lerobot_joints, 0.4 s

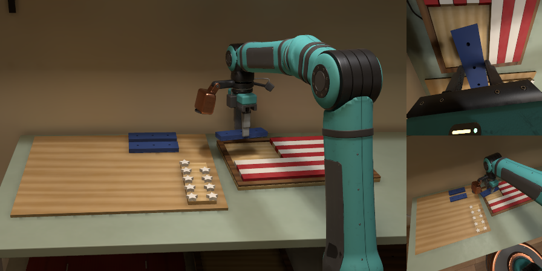R joints -29 13 94 -1 80 -92, 668 326 102, -11 -8 -99, -85 -51 13, 47. Camera -910 201 823, 89 14 -43, 17 -98 5
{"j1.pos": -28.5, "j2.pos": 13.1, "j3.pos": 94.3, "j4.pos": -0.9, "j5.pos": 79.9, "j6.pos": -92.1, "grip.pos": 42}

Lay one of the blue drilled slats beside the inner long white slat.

{"j1.pos": -25.5, "j2.pos": 11.6, "j3.pos": 99.4, "j4.pos": -0.8, "j5.pos": 77.2, "j6.pos": -85.4, "grip.pos": 35}
